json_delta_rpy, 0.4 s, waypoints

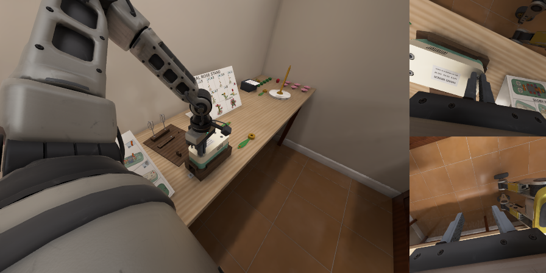R 327 -201 346, 0 0 -100, -100 0 0, 60. L 338 316 156, 0 1 -100, -99 -17 0, 7. Base. Head 45 42. Camera 98 58 551, 53 53 -67, 71 -71 0

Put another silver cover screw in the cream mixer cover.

{"right": {"position": {"x": 0.4, "y": 0.0, "z": -0.6}, "rotation": {"roll": 0.0, "pitch": 0.2, "yaw": -0.2}}, "left": {"position": {"x": 1.4, "y": 1.4, "z": 2.0}, "rotation": {"roll": -0.2, "pitch": 0.0, "yaw": 0.1}, "grip": 0.00}, "base": {"forward": 0.7, "left": 0.0, "turn_left": 0.0}, "head": {"pan": -0.1, "tilt": 0.0}}
